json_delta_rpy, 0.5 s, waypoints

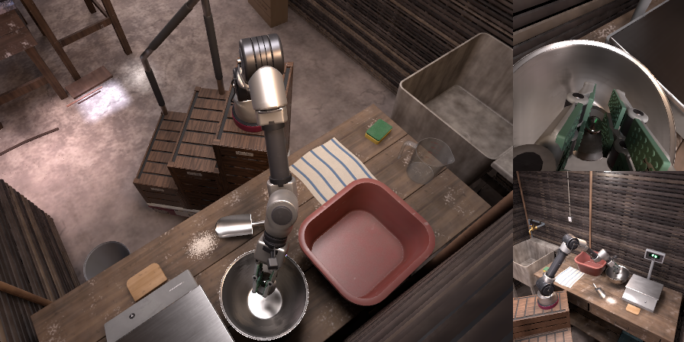R 426 -786 170, -12 -64 -76, -98 19 0, 19. Camera 506 -1032 1233, -13 49 -86, 98 18 -5

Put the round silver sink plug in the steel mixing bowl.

{"arm": {"position": {"x": -2.4, "y": -14.6, "z": -58.1}, "grip": 0.15}}
